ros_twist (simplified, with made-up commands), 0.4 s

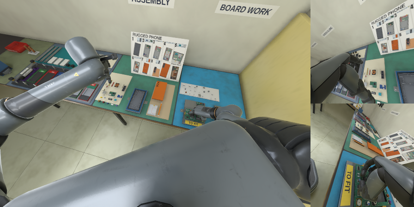R 253 -351 34, 1 0 -100, 85 53 1, 3, tips 17 32 107, 25 60 109, 6 43 74, -13 40 66. L 582 78 268, 0 0 -100, -100 0 0, 96, tips 17 13 122, 29 -106 123, 6 -107 125, -18 -107 121. Base. Camera 111 -22 676, 45 -16 -88, -34 -94 0

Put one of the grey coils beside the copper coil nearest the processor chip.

right_twist: {linear: {x: 0.072, y: -0.086, z: 0.018}, angular: {x: -0.01, y: 0.01, z: -0.61}}
right_gripper: {position: 0.003}
right_thumb: {thumb_x: 0.000, thumb_y: 0.000, thumb_z: 0.000}
right_index: {index_x: 0.000, index_y: 0.000, index_z: 0.000}
right_middle: {middle_x: 0.000, middle_y: 0.000, middle_z: 0.000}
right_ring: {ring_x: 0.000, ring_y: 0.000, ring_z: 0.000}
left_twist: {linear: {x: 0.000, y: 0.000, z: 0.000}, angular: {x: 0.00, y: 0.00, z: 0.00}}
left_gripper: {position: 0.096}
left_thumb: {thumb_x: 0.000, thumb_y: 0.000, thumb_z: 0.000}
left_index: {index_x: 0.000, index_y: 0.000, index_z: 0.000}
left_middle: {middle_x: 0.000, middle_y: 0.000, middle_z: 0.000}
left_ring: {ring_x: 0.000, ring_y: 0.000, ring_z: 0.000}
cmd_vel: {linear: {x: 0.000, y: 0.000}, angular: {z: 0.000}}
